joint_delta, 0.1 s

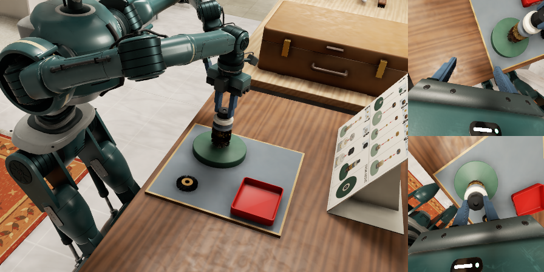R joints 115 3 -106 79 -63 81 -3, 451 50 1015, 0 0 -100, 96 -28 0, 32. L joints 120 79 -109 135 89 -67 -153, 393 239 1012, 43 -25 -87, -52 -85 -1, 85. Torso joints 359. Base. Camera 689 -942 1636, -23 79 -57, 94 34 8

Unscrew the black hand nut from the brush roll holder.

R484505523504474512242468 L500500500500499500500500 B500500500
